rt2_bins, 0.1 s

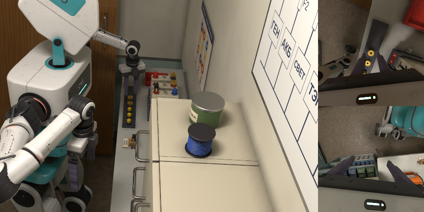R 261 -270 288, 0 0 -100, 0 100 0, 128. L 194 550 56, 0 0 -100, 76 65 0, 39. Base. Camera 626 -1148 1253, -13 80 -59, 97 22 9

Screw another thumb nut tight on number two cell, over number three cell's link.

0 128 128 128 128 128 128 0 128 127 124 128 128 116 176 128 128 128
